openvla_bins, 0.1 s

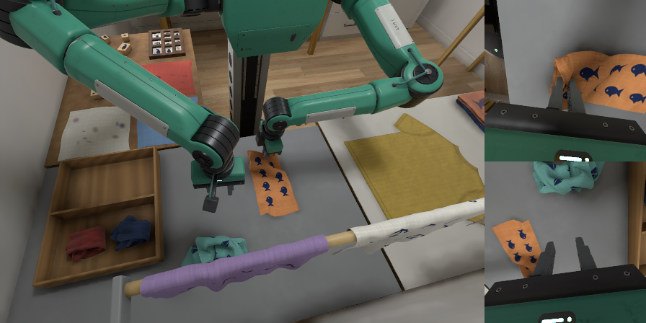R -54 75 571, -3 52 85, -99 8 -8, 35. L 85 -30 804, -5 48 88, 20 86 -46, 8. Base. Camera 719, 3 -52 -85

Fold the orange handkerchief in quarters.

128 128 128 128 128 128 81 129 128 125 129 127 128 17 128 128 128
